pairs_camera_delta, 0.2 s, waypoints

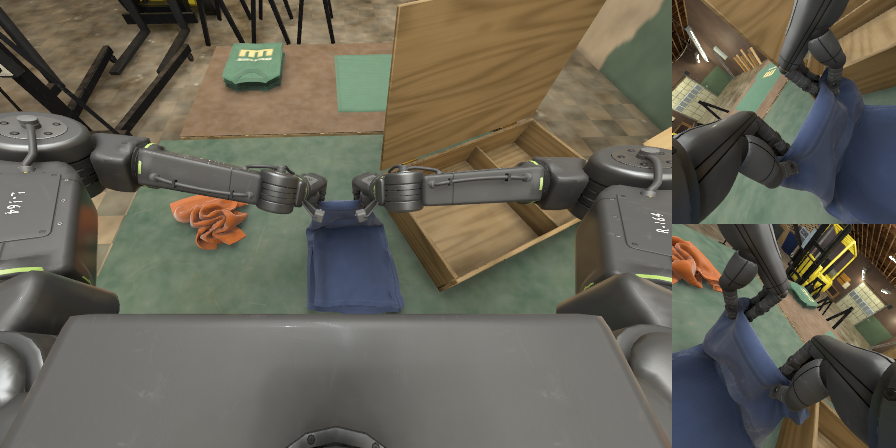R 62 -62 594, -3 41 91, -45 -82 35, 1, tips 13 26 104, 18 40 105, 3 39 106, -11 38 102, -23 72 93. L -45 -61 593, 3 41 91, -45 82 -35, 1, tips 13 -26 104, 18 -40 105, 3 -39 105, -10 -38 102, -23 -73 92. Base. Head 0 62. Camera 681, 0 -47 -88

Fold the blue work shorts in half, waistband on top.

R: position x=+1 y=+29 z=-15 rotation rx=+0.9 ry=-0.6 rz=+0.2 grip=-1 thumb thumb_x=+7 thumb_y=+44 thumb_z=-28 index index_x=-5 index_y=-26 index_z=-17 middle middle_x=+2 middle_y=-14 middle_z=-9 ring ring_x=+0 ring_y=+1 ring_z=+0 little little_x=+0 little_y=+1 little_z=-1 | L: position x=+0 y=+29 z=-15 rotation rx=+1.4 ry=+0.9 rz=-0.5 grip=-1 thumb thumb_x=+6 thumb_y=-43 thumb_z=-27 index index_x=-4 index_y=+26 index_z=-17 middle middle_x=+2 middle_y=+14 middle_z=-9 ring ring_x=+0 ring_y=+0 ring_z=+0 little little_x=+0 little_y=+1 little_z=+1 | base forward=+0 left=+0 turn_left=+0.0 | head pan=+0.1 tilt=+0.0
